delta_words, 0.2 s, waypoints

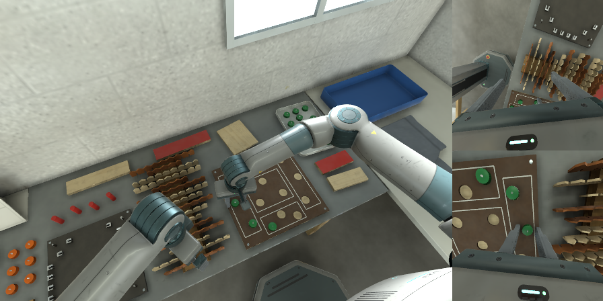R 9 857 308, 0 100 0, -98 0 -18, 42. L -128 662 118, 0 100 0, -76 0 65, 128. Base. Camera 880, -2 85 53, 100 3 0

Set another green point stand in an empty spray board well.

R right 1 up 11 away 1 L right 0 B500500500
